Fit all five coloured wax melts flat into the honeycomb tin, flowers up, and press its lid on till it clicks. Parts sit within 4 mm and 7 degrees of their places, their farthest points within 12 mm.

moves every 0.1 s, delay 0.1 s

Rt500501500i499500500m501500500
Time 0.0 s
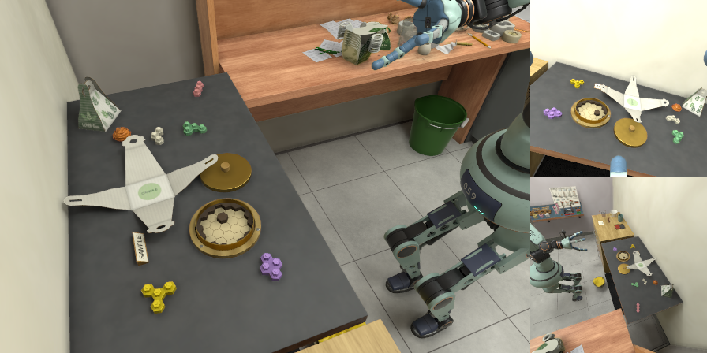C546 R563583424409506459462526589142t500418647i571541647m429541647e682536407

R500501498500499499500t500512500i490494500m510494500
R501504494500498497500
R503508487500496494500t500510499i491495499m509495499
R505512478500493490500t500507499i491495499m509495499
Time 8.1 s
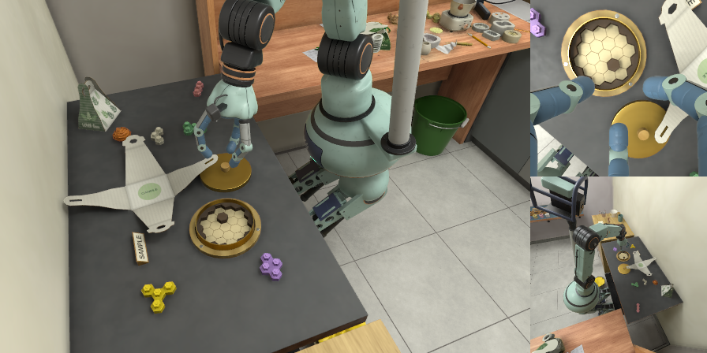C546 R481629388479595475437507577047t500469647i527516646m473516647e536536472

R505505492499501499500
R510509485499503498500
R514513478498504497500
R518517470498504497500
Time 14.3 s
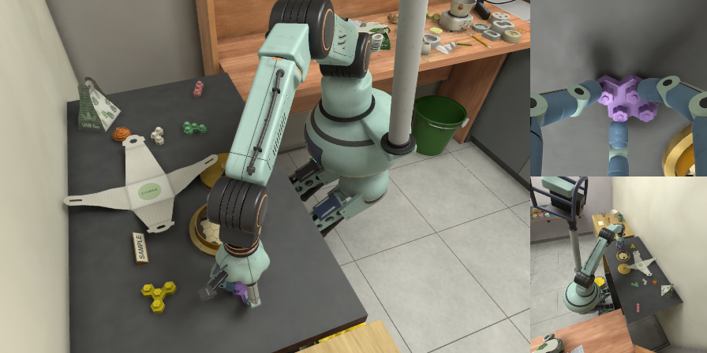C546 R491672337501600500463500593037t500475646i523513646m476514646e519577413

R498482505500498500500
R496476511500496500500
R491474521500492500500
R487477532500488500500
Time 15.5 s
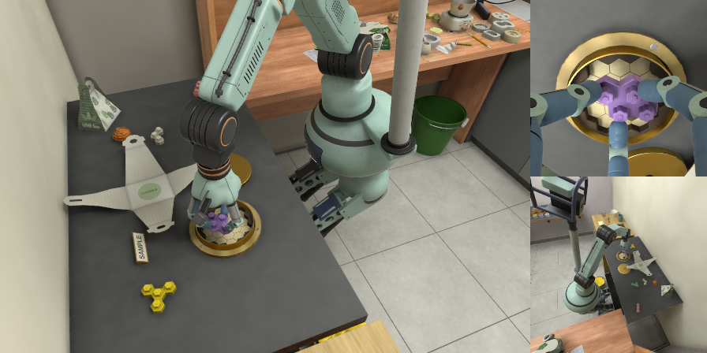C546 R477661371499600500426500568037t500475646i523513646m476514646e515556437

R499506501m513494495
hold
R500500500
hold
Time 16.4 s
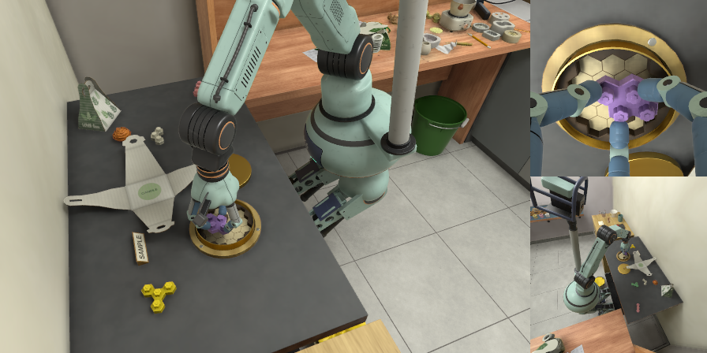C546 R477665372499600500426499568037t500475646i524513646m477514646e515557436

R500505500
R501506500500501501500
R501506500
R500505500500500500500
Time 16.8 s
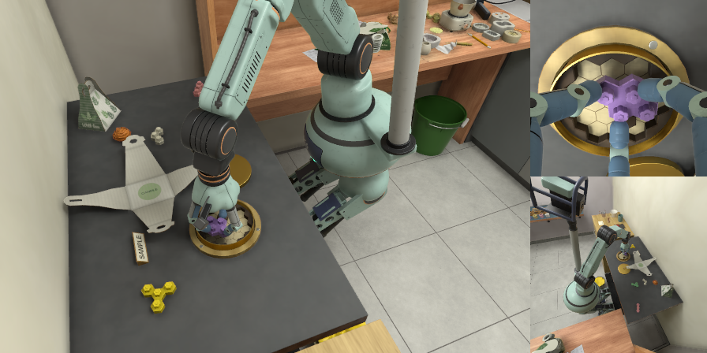C546 R477667372498600500427498568037t500475646i523513646m477514646e514558435

R499505500
R500505500
R500505500i486495495m512493495
R500505500
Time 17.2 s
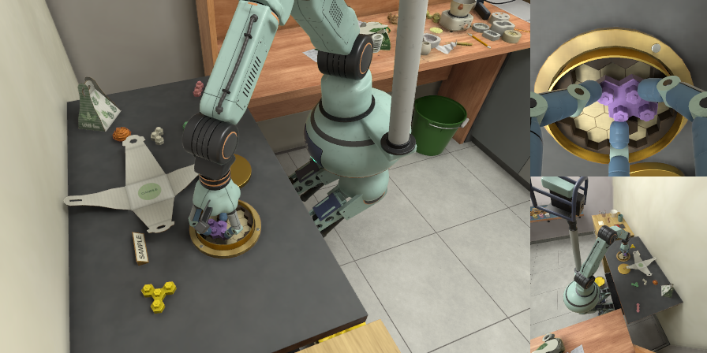C546 R477670372498600500427498568037t500475646i523513646m477514646e514559434

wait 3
Rt500504499i493497498m507497498
Rt500499500i500499500m501500500
Rt500498500i502501500m498501500
hold
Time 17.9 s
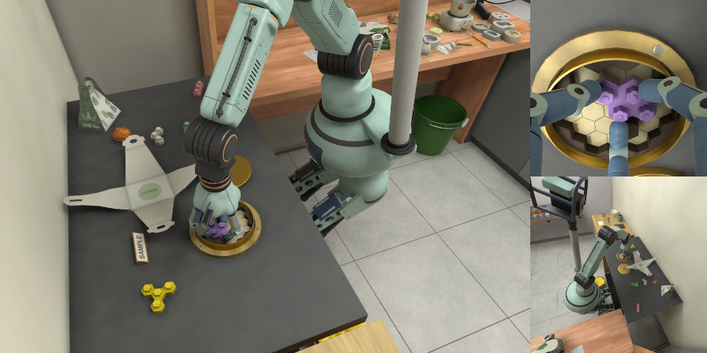C546 R477671372498600500427498568039t500474647i524514647m475514647e514559434

hold
hold
R501499500496500501500t500498500m501500500
R503497501489500502500
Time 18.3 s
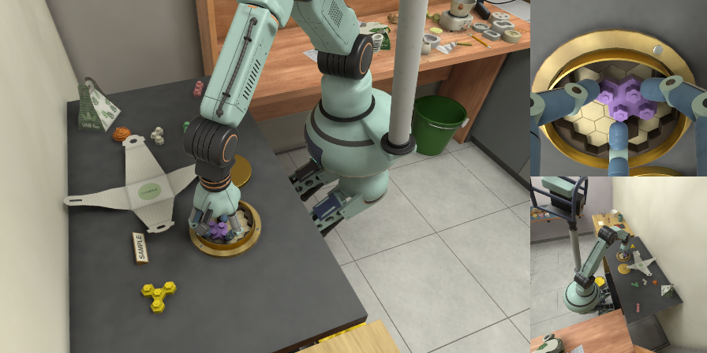C546 R477671372498600500427499568041t500473646i525515646m474515646e514558435

R504496503484500503500t500498500
R505496503483500504500
R502496500487500503500m499500500
R497498496493500501500
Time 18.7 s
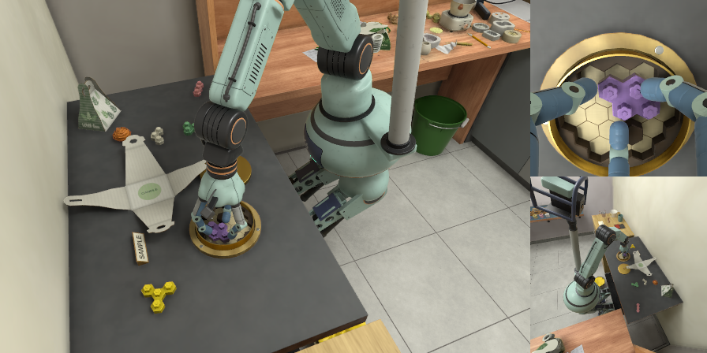C546 R478669372493597478427510567042t500471646i525515646m475515646e517552444

R494500494
R494500493
R496500495
hold
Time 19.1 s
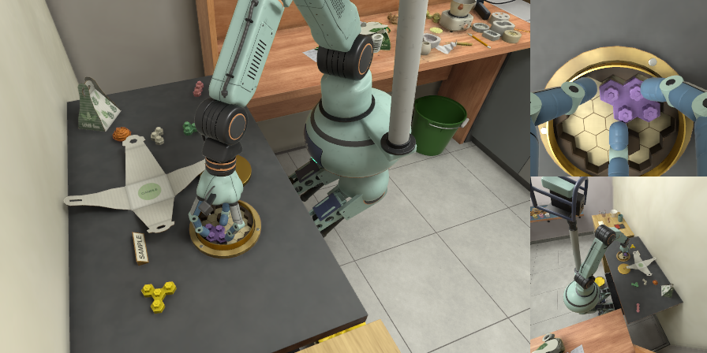C546 R476668369492596474427512567043t500471646i525515646m474515646e516553443

R500500500
R502499502
R502498502
hold
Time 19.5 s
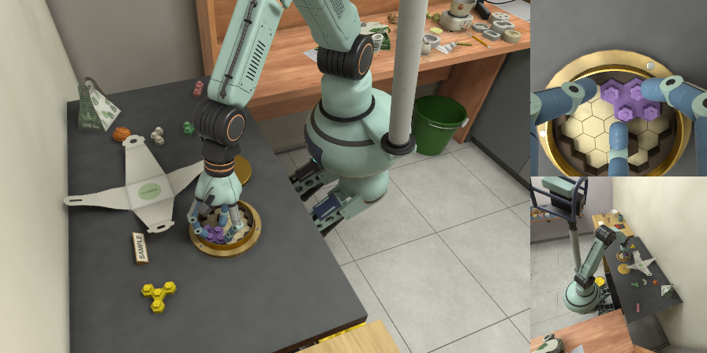C546 R476668370492596474427512567043t500471646i525515646m474515646e516552443

hold
hold
R500495499500500501500t500511500i491494500m510494500
R498490497499502501500t500502499i497497499m503498499
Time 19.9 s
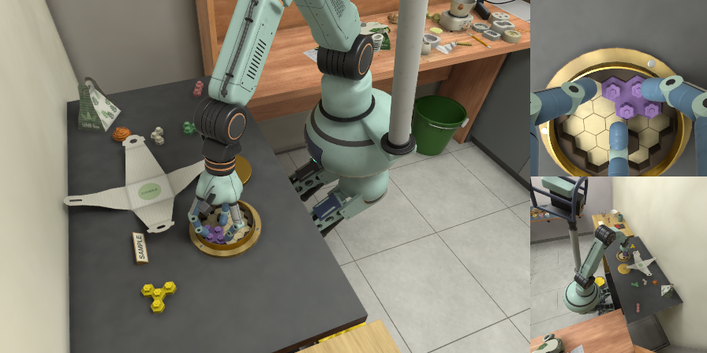C546 R476667369492596474427512567038t500474646i523514647m476514647e516552443

R493488490499507502500t500503500i497498500m503498500
R487488482498513503500t500504500i496498500m504498500
R482490475498516501500t500503501i497498501m503498501
R480494473498517499500t500504500i496498500m504498500
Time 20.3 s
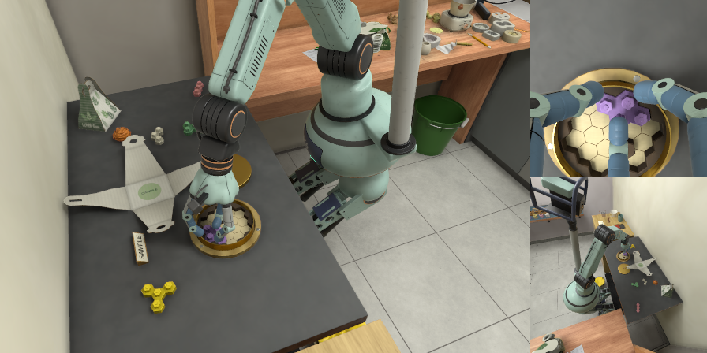C546 R471662362485595474439512578027t500479646i518511647m481511647e516553441

R479497472498518497500i497498499m503498499
R479499472499518496500t500507497i492495496m508495496
R479501473500517495500t500502499i497498499m503499499
R480502474502516495500t500503499i495497498m505497498
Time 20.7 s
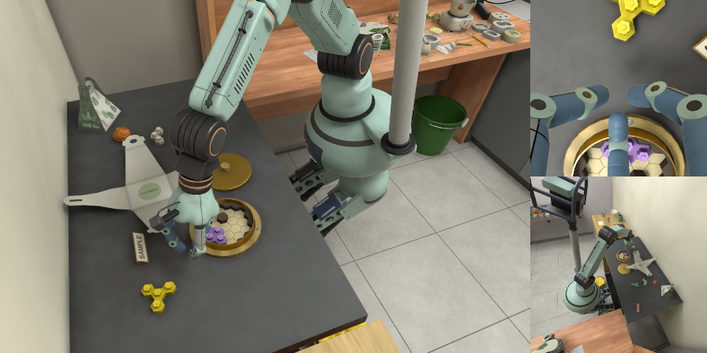C546 R462661350485596477462516591014t500484645i513507644m487507644e512563431

R481503476506515493500t500496502i503502502m496502502
R484504479508512492500t500500501i499500500m501500500
R486506483510510492500t500498501i504502502m497502502
R489507486511508492500
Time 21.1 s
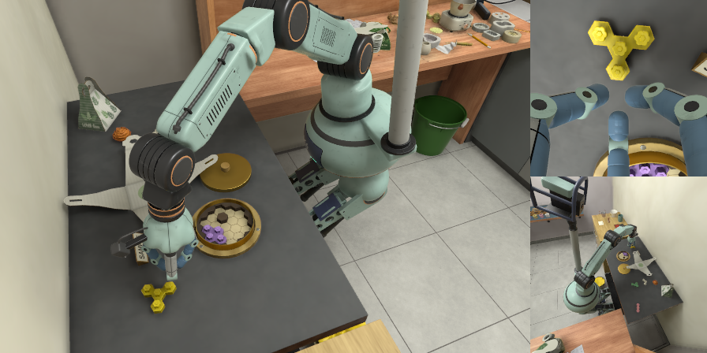C546 R455663342493599491482508598017t500482646i513508645m486508645e506582418

R494509491508506494500
R497510496504503497500
R499505499
hold
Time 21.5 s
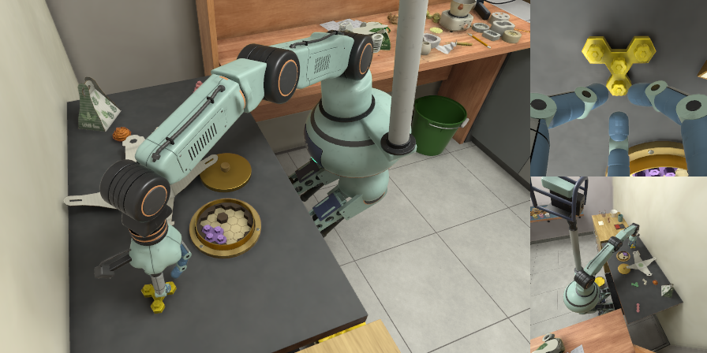C546 R453667340500600500488500599020t500481646i516509647m485509646e503599411

hold
hold
R500505499
R499510499500500499500
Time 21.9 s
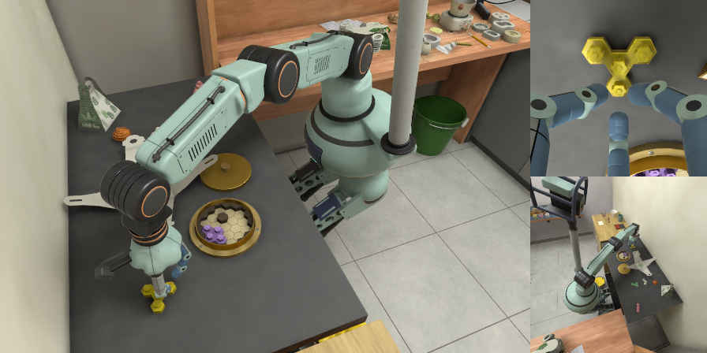C546 R453668339499600499488501599020t500481646i516509647m485509646e503599411

R499512500
R500511500
R501506500
hold
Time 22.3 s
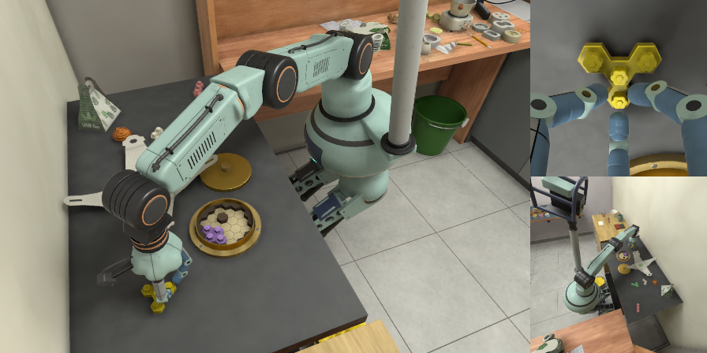C546 R453672339500600499488501599020t500481646i516509647m485509646e503602411

hold
Rt500505500i496498500m504498500
hold
Rt500505500i495498500m504497500
Rt500505500i495498500m504497500
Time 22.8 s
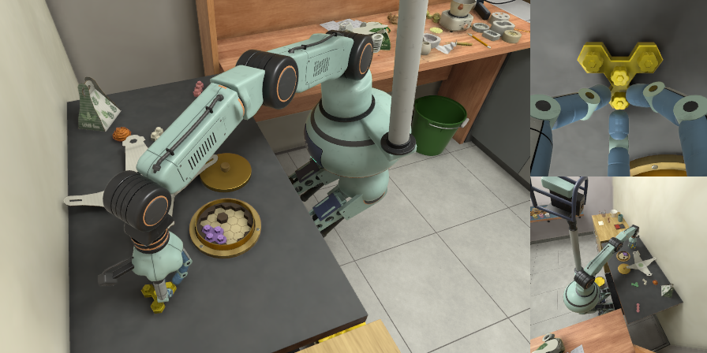C546 R453672339500600499488501599013t500486646i513507647m487508647e503601411

Rt500501499i498499499m501499499
Rt500504497i494496496m506497496
R500501500t500507495i490494493m511494493
Rt500509496i488493493m512493493
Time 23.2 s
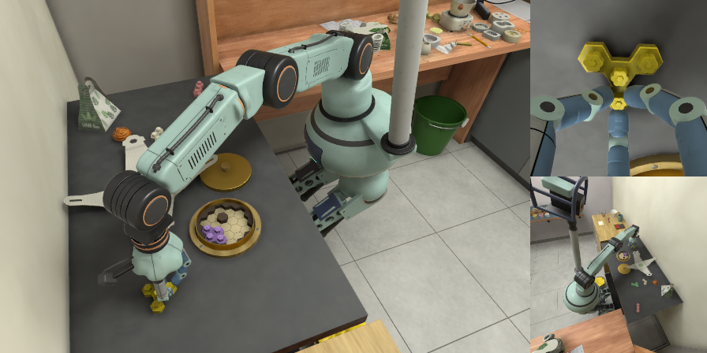C546 R453672339500600499488501599011t500487646i511506646m488507646e503601411

hold
hold
R500495500
R500490501
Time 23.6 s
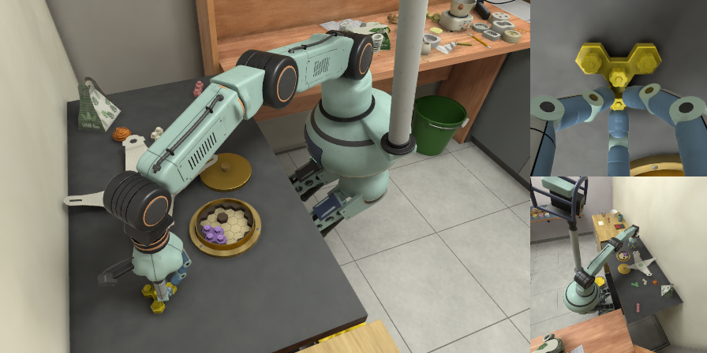C546 R453672339500600500488501599010t500487646i511506646m489507646e503601411

R503483505500499500500
R508477512500497500500
R516476523501496500500
R522480533501495500500
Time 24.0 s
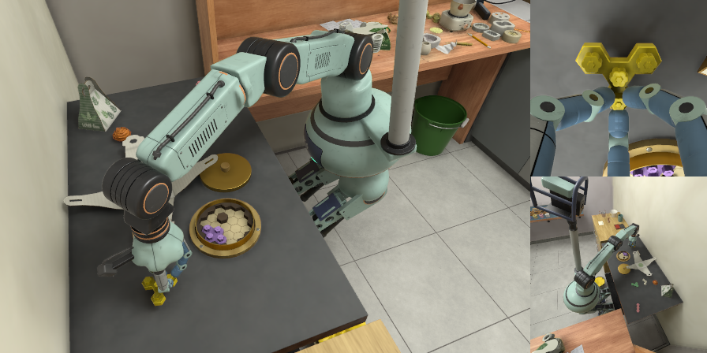C546 R456664343500600499485501599010t500487646i511506646m489507646e505586416

R526487539500494500500
R527493541501493500500
R528498541501493500500
R528501541501494499500
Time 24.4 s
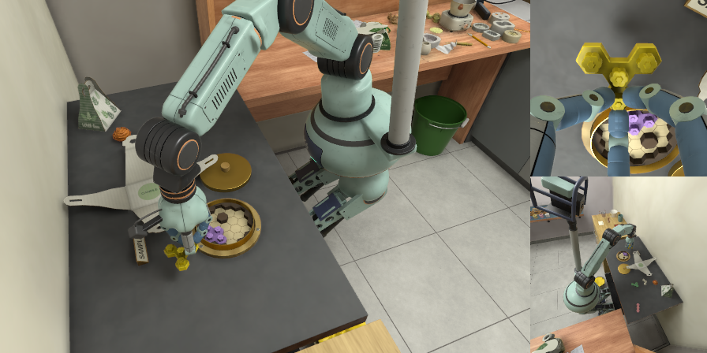C546 R467659360499600500476500597010t500487646i511506646m489507646e511564430

R528503541501494499500
R526506540501494500500
R522510533501494500500
R517512526501496499500
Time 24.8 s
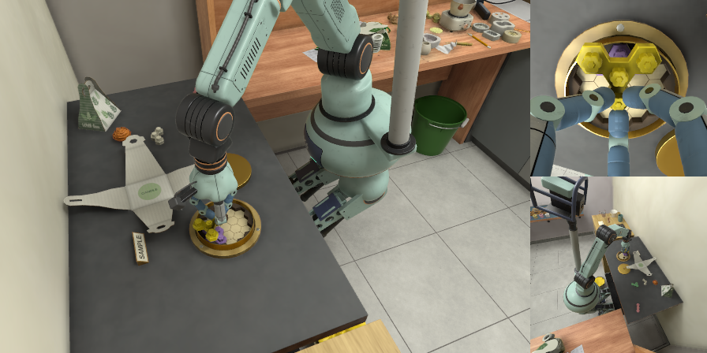C546 R478661377499600500467500594010t500487646i511506646m489507646e517552442

R510512515501498499500
R504509505501499500500
R501505501
hold
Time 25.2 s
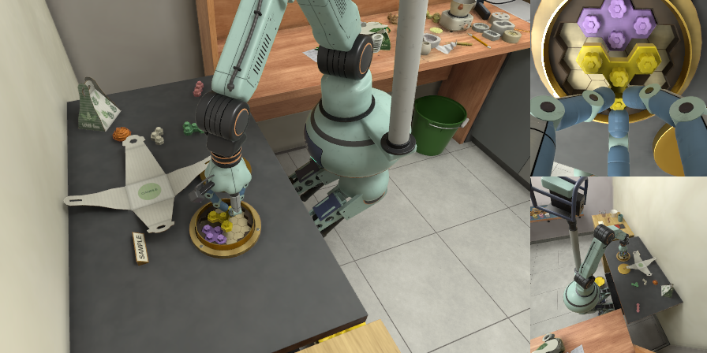C546 R482665382499600501464499593010t500487646i511506646m489507646e518551443

hold
hold
R500501499
R501503499
R501504499
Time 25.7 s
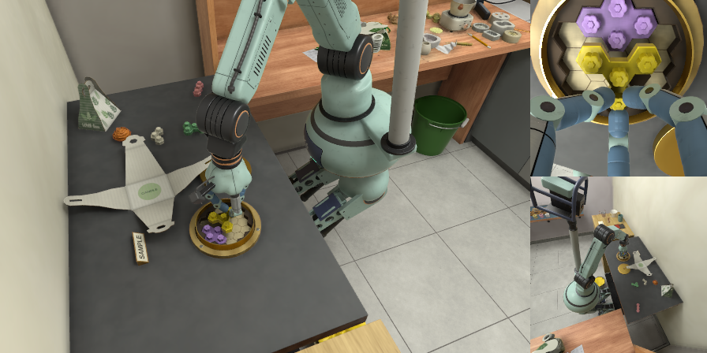C546 R482666382499600501464499593010t500487646i511506646m489507646e518552442

R501505500500500501500
R500505500
R500505500
R500505500
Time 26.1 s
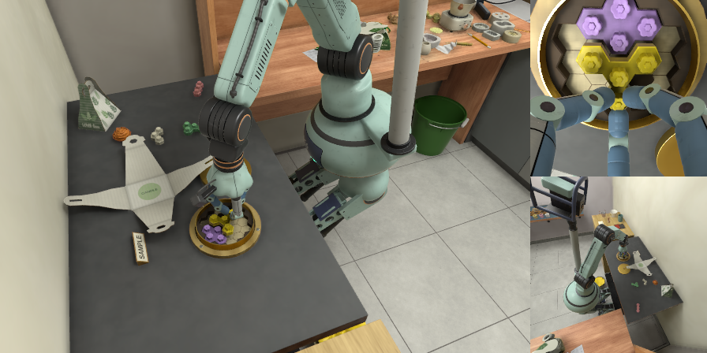C546 R483668382498600501464498593010t500487646i511506646m489507646e517552442

R500505500
R500504500
R500504500
R500503500
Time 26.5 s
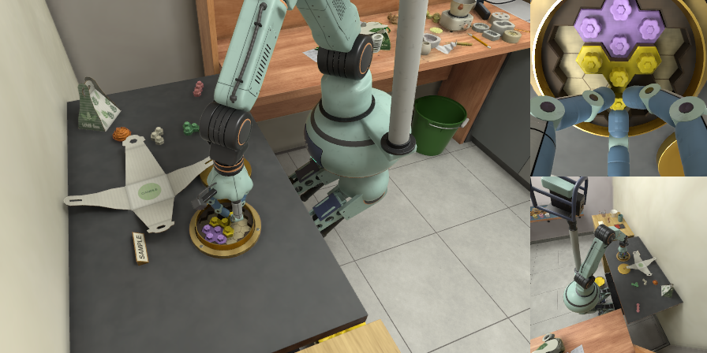C546 R483670382498600501464498593010t500487646i511506646m489507646e517553441

hold
hold
R500500500t500506497i491496495m509495495
Rt500502499i497499499m503498499
Rt500499500i501500500m499501500
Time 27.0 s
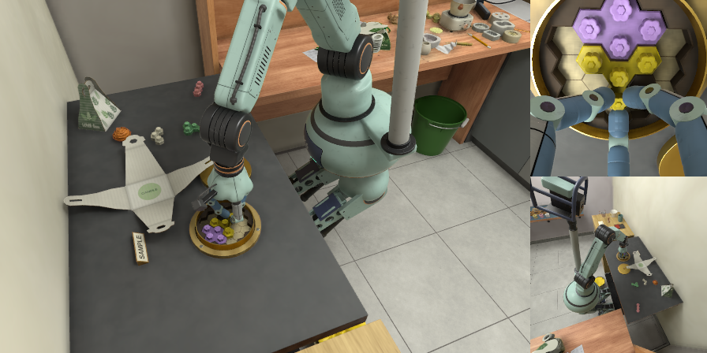C546 R483671382498600501464498593010t500487646i511506646m489507646e517553440

Rt500498500i502501500m498501500
hold
hold
hold
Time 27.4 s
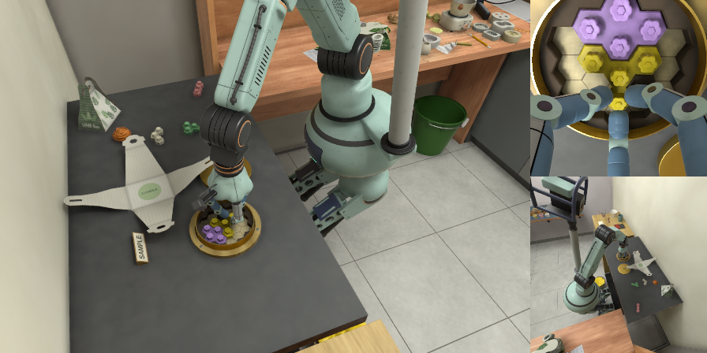C546 R483671382498600501464498593014t500485646i513507646m487508646e517553440

Rt500499500i501501500
Rm499500500
Rt500499500
hold
R500499500
R500495500
R500489502t500497500i502501500m498501500
R498484512498499503500
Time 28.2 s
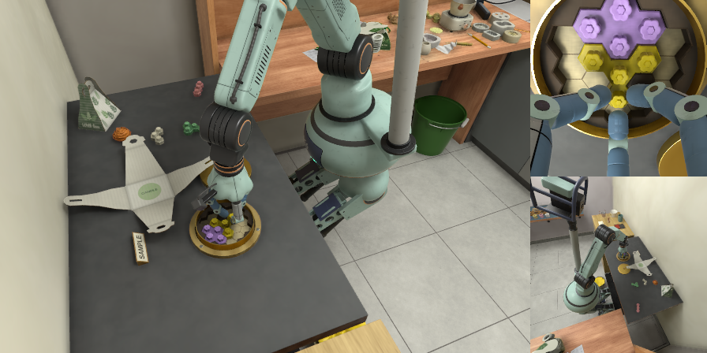C546 R483669382498600501464498593016t500484646i514508646m486508646e517552442

R495481525495497506500
R492480540492495508500
R489481551491494510500
R488483557492493510500
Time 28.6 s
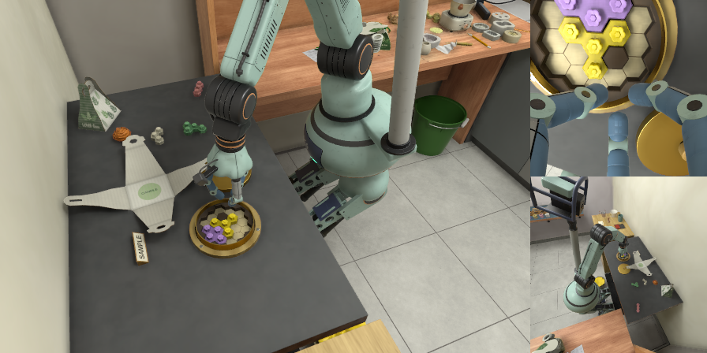C546 R479661395488599491459503591021t500481646i516509646m484509646e525542459

R488486558495493509500
R487490559499494508500
R486494560502494506500
R486497561505493504500
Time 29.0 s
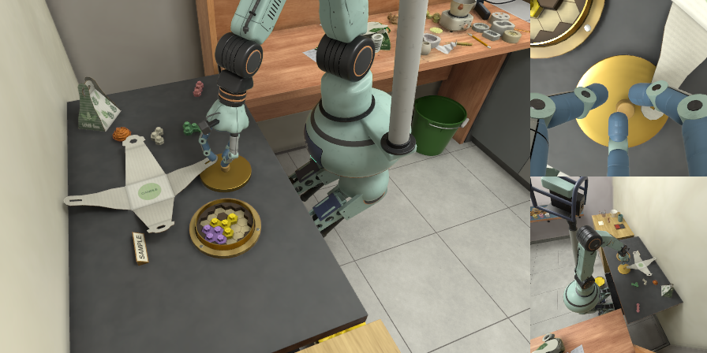C546 R474655421477596483450503586021t500481646i516509646m484509646e536535475

R486499561507494503500
R485500560508494502500
R485500560509494501500
R485500560508494501500
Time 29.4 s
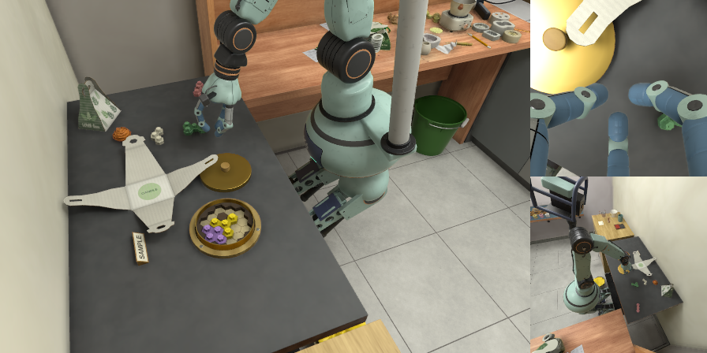C546 R468655447474596489441493581021t500481646i516509646m484509646e542534479

R485500561508494502500
R485501561508494502500
R486501560508494501500
R485502561508494500500
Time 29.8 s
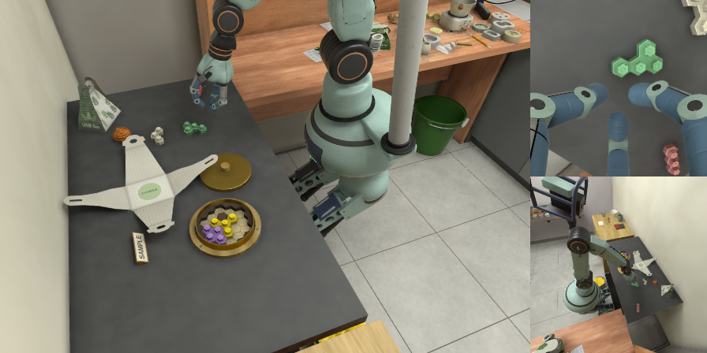C546 R461655474472596497434483574021t500481646i516509646m484509646e541534478

R485503561507494498500
R484507560505494494500
R483511560504494491500
R484514558502493488500
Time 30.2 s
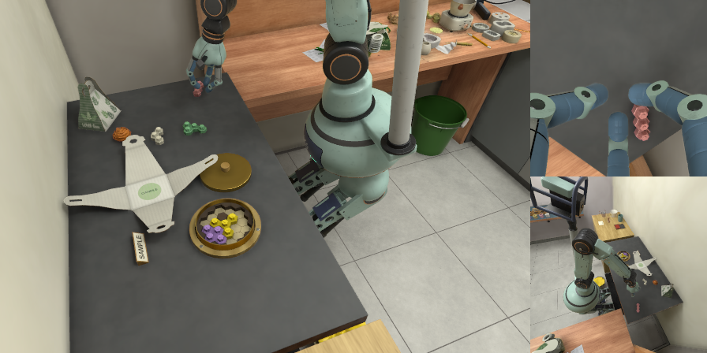C546 R455657501477597502427482565021t500481646i516509646m484509646e528537481

R485516555501493486500
R487516547500495487500
R490514535500497490500
R494513521500498494500
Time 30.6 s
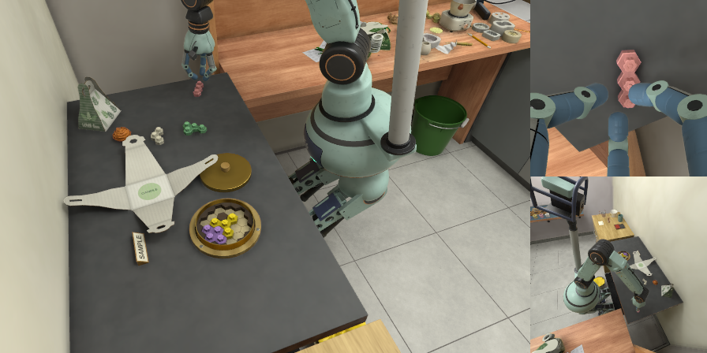C546 R450663523495600500419496558021t500481646i516509646m484509646e510546492

R497512509500499497500
R499507502
hold
hold
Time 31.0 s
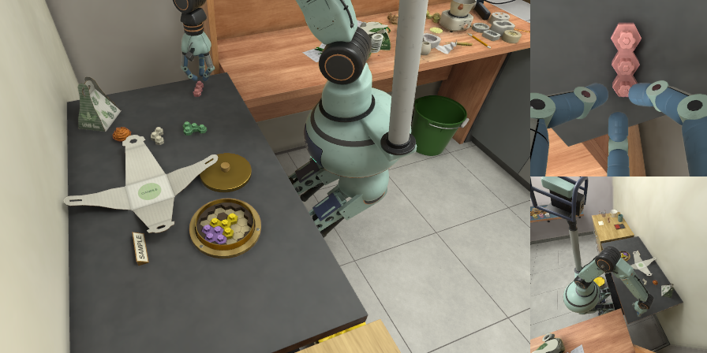C546 R449667527500600500418500557021t500481646i516509646m484509646e507548494

R498502500
R496504500
R496508500499499499500
R497510500
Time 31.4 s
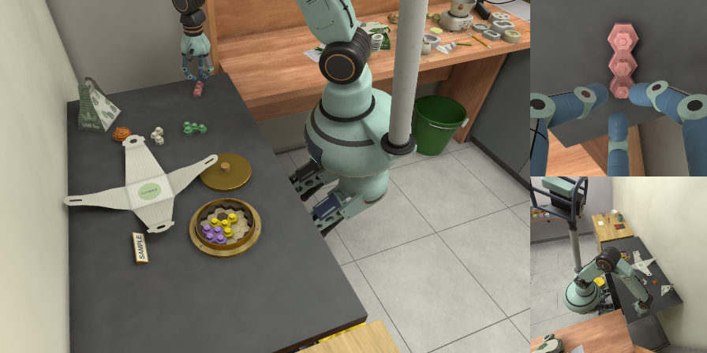C546 R448668527500600500418500557021t500481646i516509646m484509646e505549495

R498509500
R500507500
hold
hold
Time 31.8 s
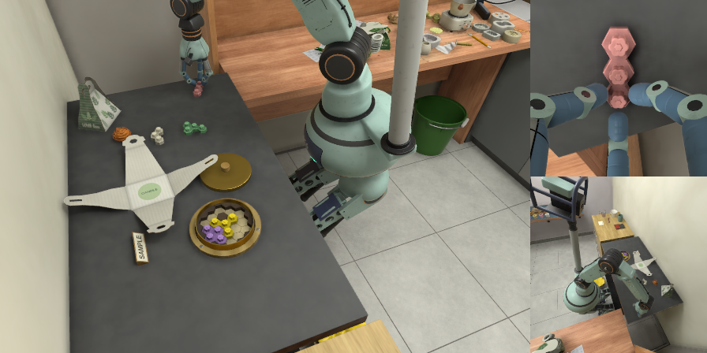C546 R448672527501600499417501556021t500481646i516509646m484509646e503551495

hold
Rt500504500i496498500m504498500
hold
Ri496498500m504498500
Rt500504500i496498500m504498500
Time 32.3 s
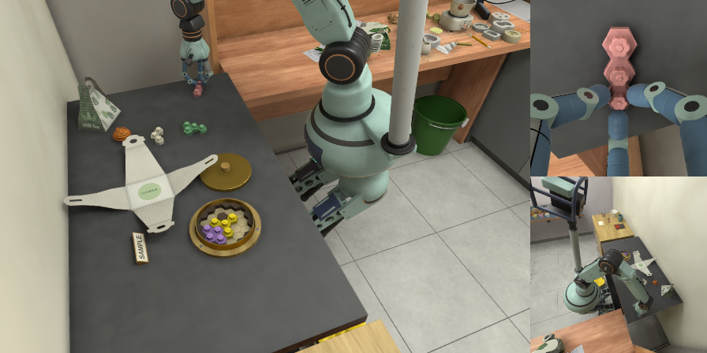C546 R448672527501600499417501556014t500485646i513508646m487507646e503551495

Ri496497500m504498500
Rt500499500i499499499m501500499
Rt500503498i494497496m506497496
Rt500507496i490494494m510494494
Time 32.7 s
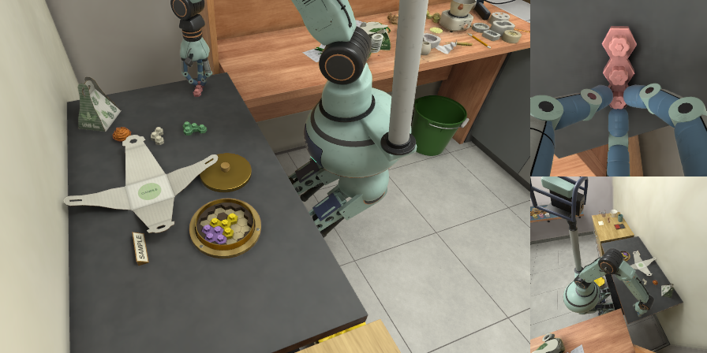C546 R448672527501600499417501556011t500485646i511507646m489506646e503551495

Rt500509495i488493493m512493493
Rt500509496m511494494
Ri489494494
hold
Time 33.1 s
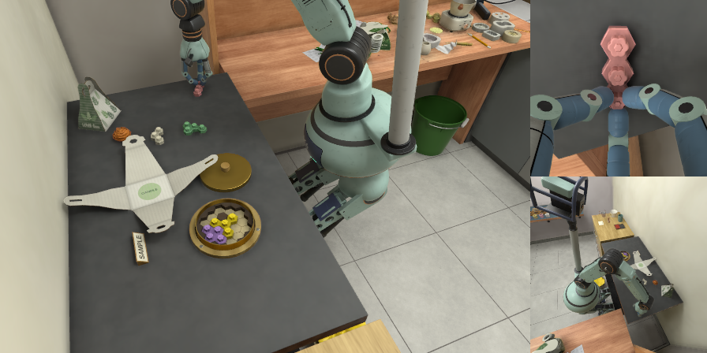C546 R448672527501600499417501556010t500486646i511506646m489506646e503551495

hold
R500495500
R500489498
R502482489500502500500
R504478478500503500500
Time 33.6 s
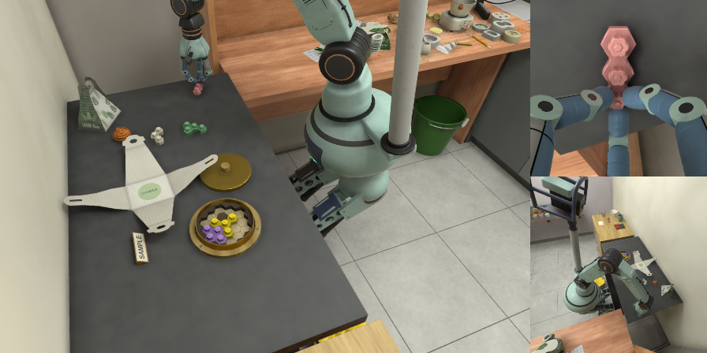C546 R448669526500600499418501557010t500486646i511506646m489506646e506549494

R507477466500504500500
R509478457500506500500
R509481452500507500500
R509484451500506500500
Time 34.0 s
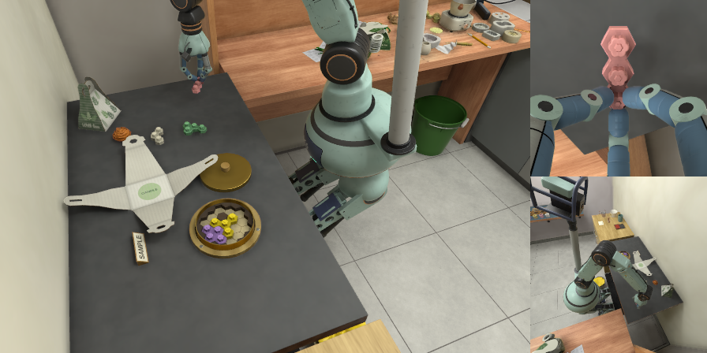C546 R451659510500600500422500563010t500486646i511506646m489506646e516542485

R510488450500506500500
R510491449499507500500
R510495449499507500500
R510498448499507500500m510493494
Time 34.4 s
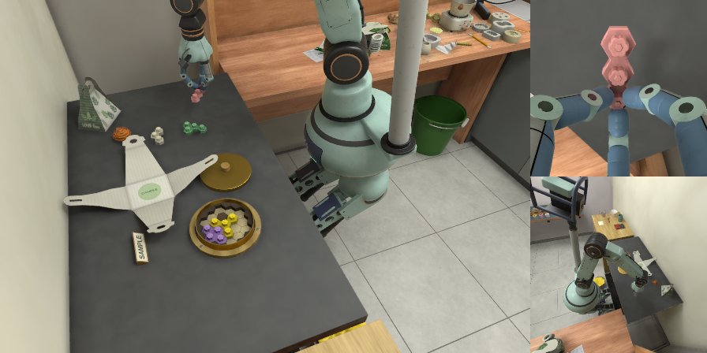C546 R455654488500600500429499570010t500486646i511506646m489506646e525539479

R510500448500506500500
R510500447500506500500
R510500448499507500500
R509500448499507500500
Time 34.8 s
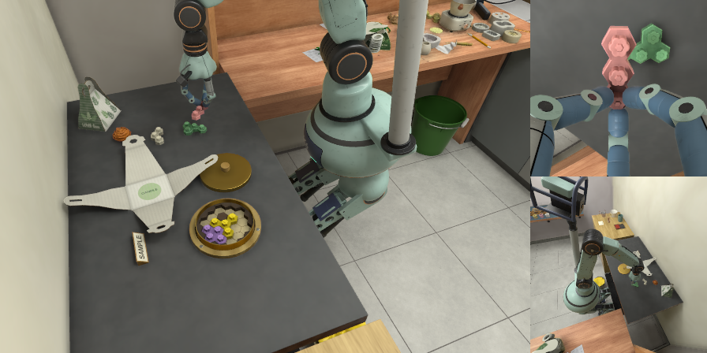C546 R460654465500600501436499577010t500486646i511506646m489506646e528538475

R509500449499507500500
R510500448499507500500
R510500447499507500500
R509501448499507500500
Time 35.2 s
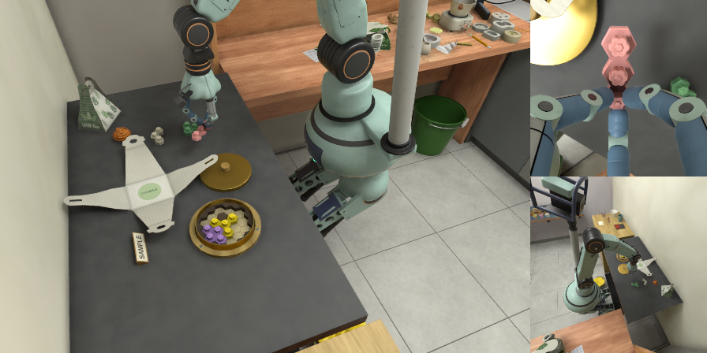C546 R464654442499600501445499583010t500486646i511506646m489506646e526539471

R509502449499506500500
R510504448499507500500
R509507449499507500500
R509510449499506500500
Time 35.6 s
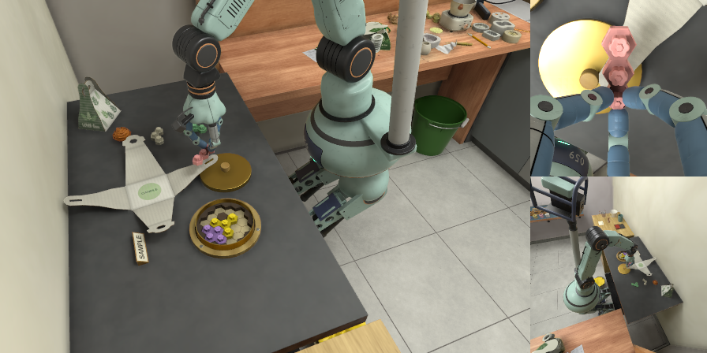C546 R468655419499600501454499589010t500486646i511506646m489506646e522542463

R509512450499506500500
R509514451499507500500
R508515457499506500500
R507514465499504500500
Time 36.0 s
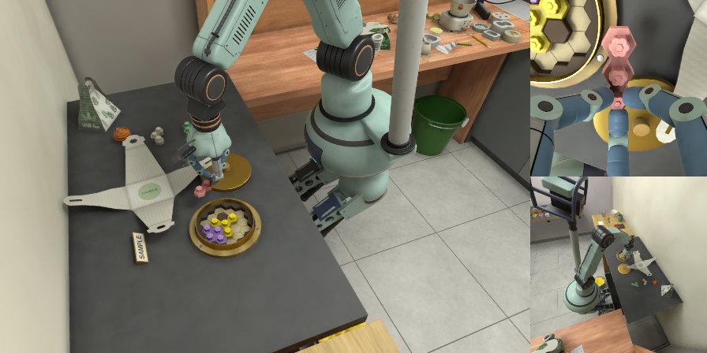C546 R472661397499600501463499593010t500486646i511506646m489506646e517548450

R504513479499503500500
R501511491
R500506498
hold
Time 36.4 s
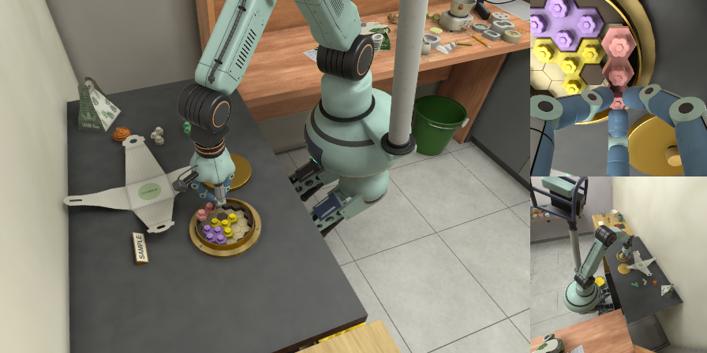C546 R474666389500600501466499594010t500486646i511506646m489506646e515552446

R500500500
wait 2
R501501500500499501500
R501503500500498501500
R501504500
